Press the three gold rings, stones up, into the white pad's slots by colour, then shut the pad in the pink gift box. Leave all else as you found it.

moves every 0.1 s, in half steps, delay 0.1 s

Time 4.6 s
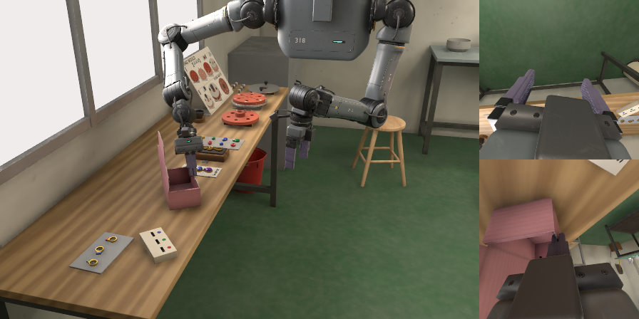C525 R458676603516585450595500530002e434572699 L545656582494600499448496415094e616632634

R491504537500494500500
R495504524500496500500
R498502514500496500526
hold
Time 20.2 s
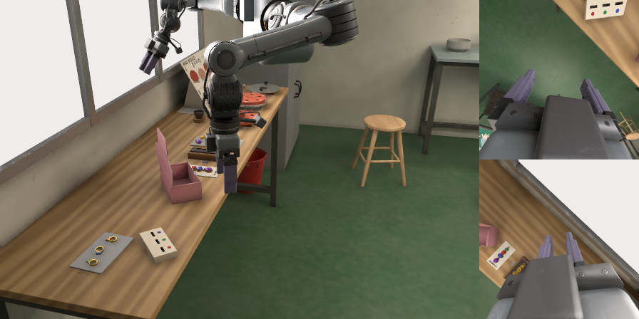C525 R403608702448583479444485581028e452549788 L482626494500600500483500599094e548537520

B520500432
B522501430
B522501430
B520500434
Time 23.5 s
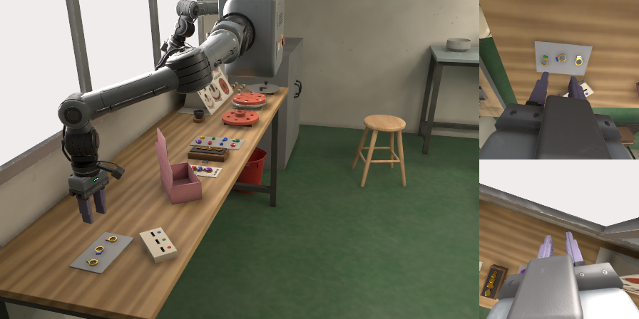C525 R410619745444583500478486597028e488559807 L403665504500600500545500589032e468571524

L490592452500522500500
L491584464498518502500
L495560477
L497538490498504500500
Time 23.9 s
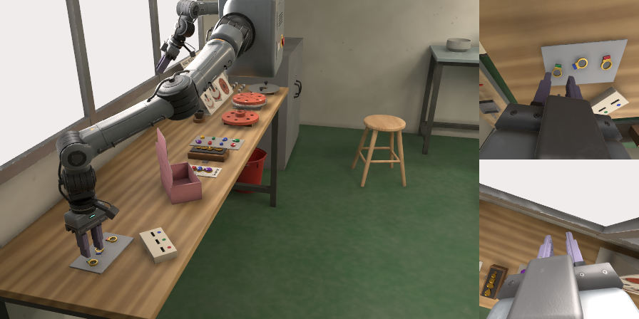C525 R410619746444583500478485597028e488559807 L401682496500600501556499583032e459586531

L497520496
L496508499
hold
hold
L500500500
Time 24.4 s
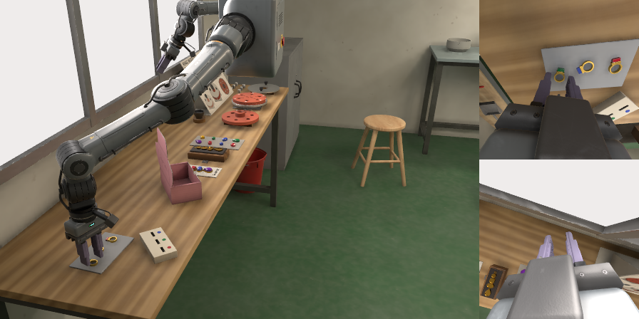C525 R410619745444583500478485597028e488559807 L401685495500600500557500582032e457588532

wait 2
L500504500500498500500
L500508500500496500496
L500514502500496500500
L500516502500496502500
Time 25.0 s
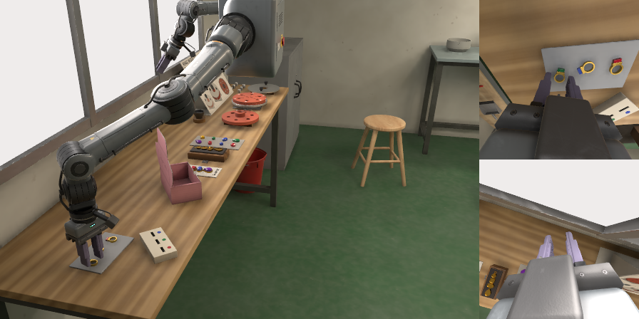C525 R410619745444583500478485597028e488559807 L401686495500600500555500583032e456589533

L500514502
L500508500
hold
hold
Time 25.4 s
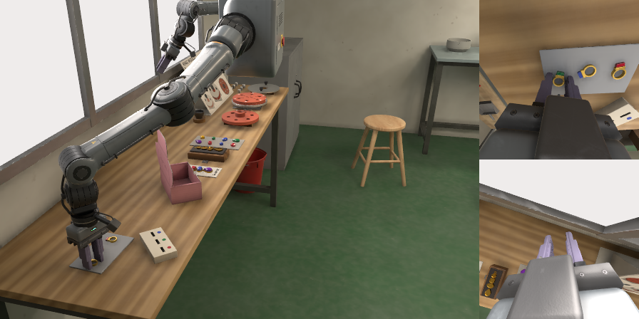C525 R410619745444583500478485597028e488559807 L401689496500600500554500584028e456590533

L500502498500500500493
hold
L500502500500500500493
hold
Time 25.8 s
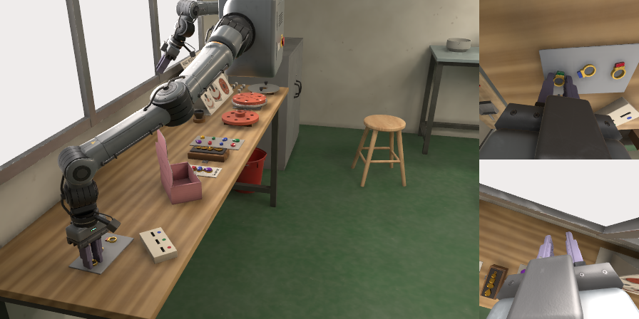C525 R410619745444583500478485597028e488559807 L401689495500600500554500584022e456590534

L500502500500500500493
L500502500500500500504
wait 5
L500498500500514500500
L500496500500530500500
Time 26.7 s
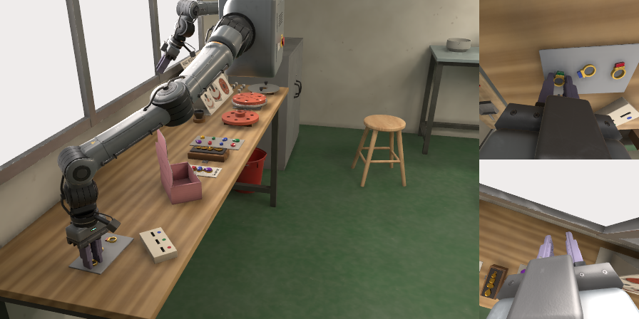C525 R410619745444583500478485597028e488559807 L401689496500600500558500582022e456590534

L500492500500550500500
L500490500500568500500
L500494500500570500500
L500502500500562500500
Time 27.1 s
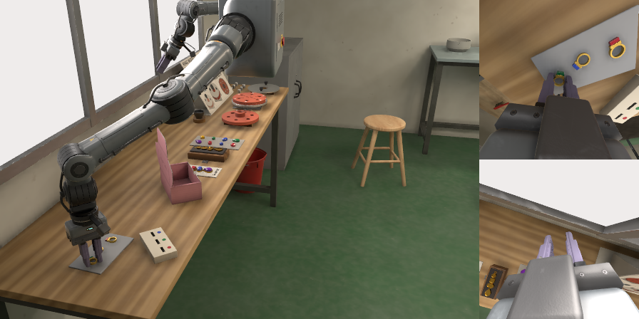C525 R410619745444583500478486597028e488559807 L401687495500600500588500548022e456587533

L500506500500552500500
L500506500500542500500
L500506500500532500500
L500506500500522500500
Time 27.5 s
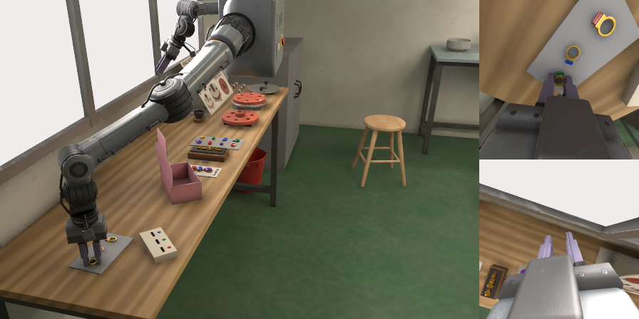C525 R410619745444583500478485597028e488559807 L401688495500600500599500516022e455587533

L500504500500514502500
L500502500500506500510
L500502500500502500509
hold
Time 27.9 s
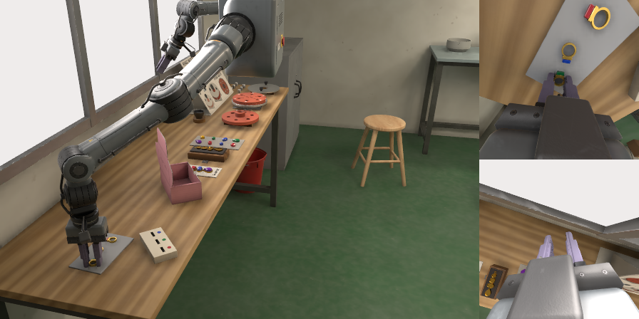C525 R410619745444583500478486597028e488559807 L401689495500600500600500510023e455587533

hold
hold
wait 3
L502492500488500498494
L504482503472500496500
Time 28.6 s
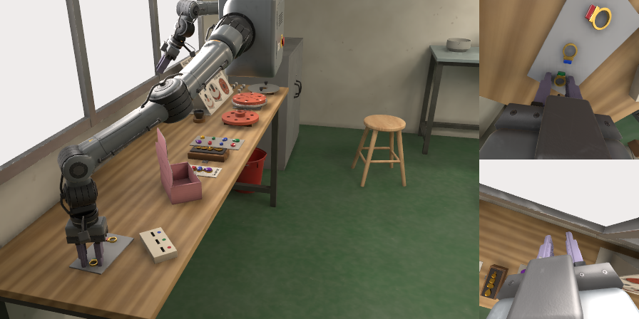C525 R410619745444583500478485597028e488559807 L401688496500600497600500509031e457586532

L504476501448500493500
L500474502430500493500
L497478508422500494500
L499482508422500494500
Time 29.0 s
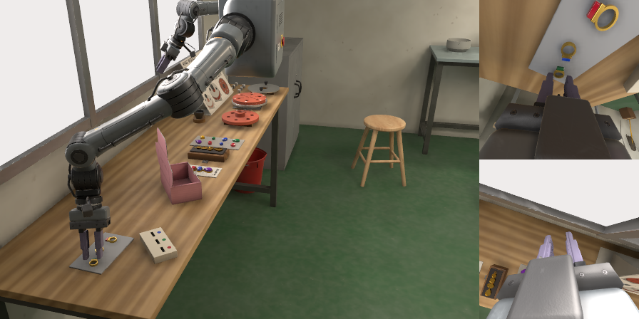C525 R410619745444583500478485597028e488559807 L402683496505587451600500510025e461584529

L497488508440500494500
L497498506462500495500
L498504500480500497500
L500506498
